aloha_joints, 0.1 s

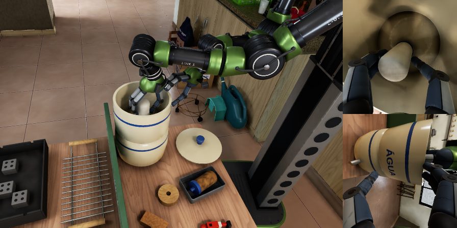R joints -29 -1 97 2 -73 -6, 547 58 246, 73 51 -45, 37 26 89, 96, tips 0 -57 146, 12 56 146, -12 56 147. L joints -8 34 57 14 -111 37, 649 135 230, 24 12 -96, -87 -42 -27, 49, tips 0 33 145, 12 -33 147, -12 -32 146. Torso joints 845. Base. Camera 640 787 806, -11 -74 -67, -99 5 10
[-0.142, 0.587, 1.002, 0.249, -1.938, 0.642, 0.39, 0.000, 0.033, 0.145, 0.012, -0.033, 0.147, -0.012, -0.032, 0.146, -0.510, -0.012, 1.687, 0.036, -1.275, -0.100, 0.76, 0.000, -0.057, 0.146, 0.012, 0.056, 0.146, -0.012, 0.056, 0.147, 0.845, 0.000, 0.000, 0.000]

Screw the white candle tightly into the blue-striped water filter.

[-0.144, 0.597, 0.982, 0.075, -1.999, 0.184, 0.37, 0.000, 0.031, 0.145, 0.012, -0.031, 0.146, -0.012, -0.031, 0.147, -0.510, 0.003, 1.652, 0.033, -1.307, -0.099, 0.64, 0.000, -0.057, 0.145, 0.012, 0.028, 0.146, -0.012, 0.029, 0.147, 0.844, 0.000, 0.000, 0.000]
